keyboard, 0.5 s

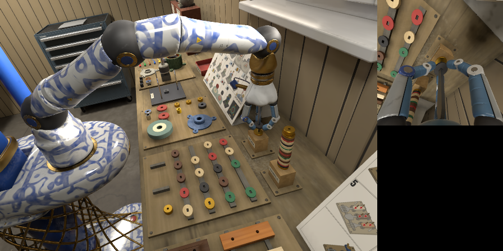R 157 445 543, -1 100 -1, 96 1 29, 26, tips 0 -19 147, 21 12 146, -18 11 147. Base. Camera 532, -9 61 79, 99 14 0

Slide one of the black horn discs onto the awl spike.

> a44 r5 s7 e1 z16 thumb 0 -13 1 index 10 7 1 middle -10 6 0
